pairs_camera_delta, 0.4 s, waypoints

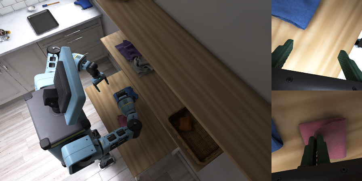R -67 179 1467, 20 69 70, 51 54 -67, 4. L -278 -31 1503, 30 69 65, -68 64 -36, 90. Base. Camera 2236, -1 -50 -87

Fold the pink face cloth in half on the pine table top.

R: position x=-5 y=-4 z=+12 rotation rx=-3.5 ry=+2.2 rz=-1.1 grip=-1 | L: position x=+0 y=+0 z=+0 | base forward=+0 left=+0 turn_left=+0.0
